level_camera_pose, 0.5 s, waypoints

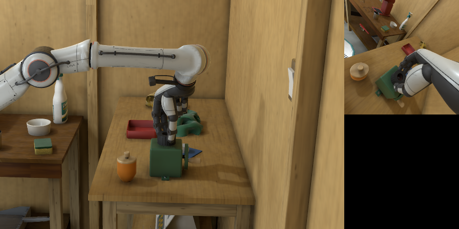R 1 596 1677, 1 100 0, -36 0 93, 47, tips 22 32 176, 35 101 178, 8 101 177, -14 61 80, -31 60 72. Camera 726, 1 30 95, 100 -3 0
R500649669501600500464500593047t500500500i500500500m500500500r500500500l500500500

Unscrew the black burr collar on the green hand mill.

R500649669501600500449500586050t500499500i500501500m500501500r499500499l501500500
